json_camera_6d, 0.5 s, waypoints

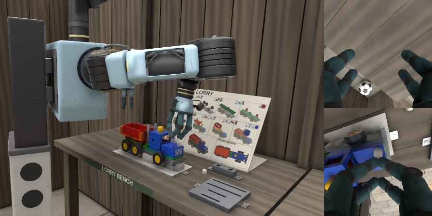R 50 94 927, -22 97 6, 51 17 -84, 0, tips 18 -4 131, 19 6 131, -19 6 130, -19 -5 131. L -174 -17 1337, -4 98 17, 9 18 -98, 70, tips 18 43 131, 19 -43 131, -19 -43 131, -19 43 131. Base. Camera 389, 4 -98 -18
{"right": {"position": [0.050, 0.094, 0.927], "rotation": [0.829, 0.153, 0.538, 0.514, 0.173, -0.840], "gripper": 0.000, "thumb": [0.018, -0.004, 0.131], "index": [0.019, 0.006, 0.131], "middle": [-0.019, 0.006, 0.130], "ring": [-0.019, -0.005, 0.131]}, "left": {"position": [-0.174, -0.017, 1.337], "rotation": [0.995, 0.025, 0.096, 0.090, 0.176, -0.980], "gripper": 0.070, "thumb": [0.018, 0.043, 0.131], "index": [0.019, -0.043, 0.131], "middle": [-0.019, -0.043, 0.131], "ring": [-0.019, 0.043, 0.131]}, "base": [0.000, 0.000, 0.000]}

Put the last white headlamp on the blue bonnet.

{"right": {"position": [0.064, 0.094, 0.922], "rotation": [0.811, 0.148, 0.566, 0.543, 0.170, -0.822], "gripper": 0.000, "thumb": [0.018, -0.009, 0.130], "index": [0.019, 0.009, 0.130], "middle": [-0.019, 0.010, 0.130], "ring": [-0.019, -0.009, 0.130]}, "left": {"position": [-0.174, -0.017, 1.337], "rotation": [0.995, 0.025, 0.096, 0.090, 0.177, -0.980], "gripper": 0.071, "thumb": [0.018, 0.043, 0.131], "index": [0.019, -0.044, 0.131], "middle": [-0.019, -0.044, 0.131], "ring": [-0.019, 0.044, 0.131]}, "base": [0.000, 0.000, 0.000]}
